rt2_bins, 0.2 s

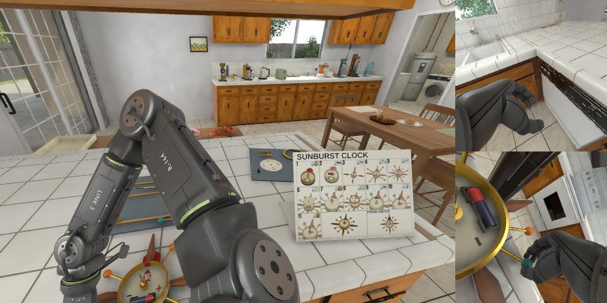R 402 -206 35, 34 3 -94, -57 80 -18, 14, tips 13 25 104, 20 51 106, 5 52 105, -8 34 49, -17 32 45. L 602 182 115, 6 -48 -87, -95 -30 10, 32, tips 13 -17 105, 20 -61 105, 5 -62 105, -8 -34 55, -18 -33 50. Base. Head -80 29. Camera 71 -89 575, 16 -86 -48, -98 -18 0

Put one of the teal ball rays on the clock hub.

0 127 127 128 129 128 128 254 128 128 128 128 128 128 128 128 128 128 128 128 128 128 128 128 128 128 128 128 128 154 128 128 128 128 128 128 128 128 128 128 128 128 128 128 128 128 128 128 128 128
